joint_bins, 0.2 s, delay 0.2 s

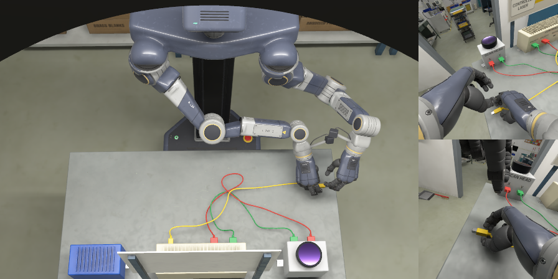R joints -57 62 -57 37 0 -68 111, 379 389 17, 13 42 -90, 99 -9 10, 22, tips 15 29 124, 24 66 125, 7 66 125, -10 40 66, -21 39 59. L joints 92 50 -52 102 77 -93 0, 399 400 149, 0 -37 -93, -100 0 0, 21, tips 15 -29 124, 24 -65 125, 6 -65 125, -10 -40 66, -22 -39 60. Torso joints 580. Base. Camera 1004 -3 1866, -40 0 -92, -1 100 0

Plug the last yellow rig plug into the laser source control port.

129 127 128 130 128 127 128 31 128 129 128 128 126 128 128 126 128 128 128 128 128 128 128 128 128 128 129 128 128 128 55 128 128 128 128 128 128 128 128 128 128 128 128 128 128 128 128 128 128 128
